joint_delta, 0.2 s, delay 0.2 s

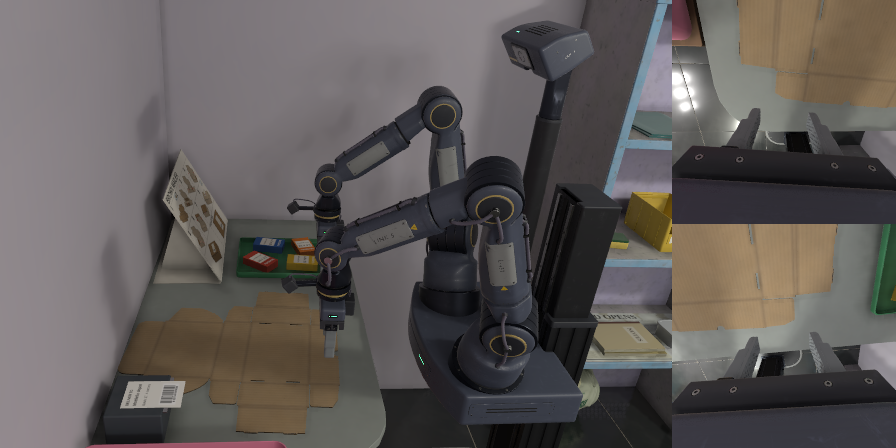R joints -55 27 -62 113 8 52 -5, 393 -201 166, 0 5 -100, -5 -100 -5, 62. L joints -18 21 -5 108 -17 56 20, 413 147 172, -1 -6 -100, -6 -100 6, 58. Torso joints 506. Base. Camera 552 1126 908, -12 -90 -43, -99 10 7

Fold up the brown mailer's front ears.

R657595624553611332402494 L529622481545477326510500 B500500500
